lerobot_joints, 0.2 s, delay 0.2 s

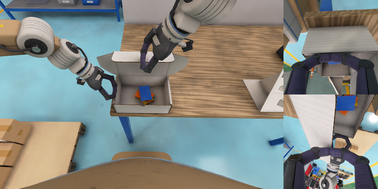R joints 113 17 -89 109 -63 3 4, 398 2 249, 27 46 -85, -96 1 -30, 0, tips 0 -7 129, 0 3 129. L joints 97 35 -109 104 -45 11 -19, 388 110 83, 0 -51 -86, 100 -1 0, 0, tips 0 6 128, 0 -4 128. Torso joints 480. Base. Head 0 57. Camera 90 0 536, 54 0 -84, 0 -100 0
{"right_j1.pos": 112.5, "right_j2.pos": 17.1, "right_j3.pos": -88.9, "right_j4.pos": 109.0, "right_j5.pos": -63.4, "right_j6.pos": 2.6, "right_j7.pos": 3.8, "right_grip.pos": 0, "right_thumb_x.pos": 0.0, "right_thumb_y.pos": -7.3, "right_thumb_z.pos": 129.5, "right_index_x.pos": 0.0, "right_index_y.pos": 3.2, "right_index_z.pos": 129.0, "left_j1.pos": 96.5, "left_j2.pos": 35.2, "left_j3.pos": -109.2, "left_j4.pos": 104.5, "left_j5.pos": -44.6, "left_j6.pos": 10.7, "left_j7.pos": -19.5, "left_grip.pos": 0, "left_thumb_x.pos": 0.0, "left_thumb_y.pos": 6.5, "left_thumb_z.pos": 127.8, "left_index_x.pos": 0.0, "left_index_y.pos": -4.0, "left_index_z.pos": 128.3, "t1.pos": 480.0, "forward.pos": 0.0, "left.pos": 0.0, "turn_left.pos": 0.0, "pan.pos": 0.1, "tilt.pos": 57.4}

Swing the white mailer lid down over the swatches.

{"right_j1.pos": 105.0, "right_j2.pos": 16.2, "right_j3.pos": -96.2, "right_j4.pos": 118.9, "right_j5.pos": -59.2, "right_j6.pos": -25.6, "right_j7.pos": 1.7, "right_grip.pos": 0, "right_thumb_x.pos": 0.0, "right_thumb_y.pos": -0.3, "right_thumb_z.pos": 125.5, "right_index_x.pos": 0.0, "right_index_y.pos": -7.8, "right_index_z.pos": 123.0, "left_j1.pos": 95.6, "left_j2.pos": 35.1, "left_j3.pos": -109.6, "left_j4.pos": 104.2, "left_j5.pos": -44.3, "left_j6.pos": 10.1, "left_j7.pos": -19.9, "left_grip.pos": 0, "left_thumb_x.pos": 0.0, "left_thumb_y.pos": -5.1, "left_thumb_z.pos": 121.8, "left_index_x.pos": 0.0, "left_index_y.pos": 15.0, "left_index_z.pos": 117.2, "t1.pos": 479.6, "forward.pos": 0.0, "left.pos": 0.0, "turn_left.pos": 0.0, "pan.pos": 0.1, "tilt.pos": 57.4}
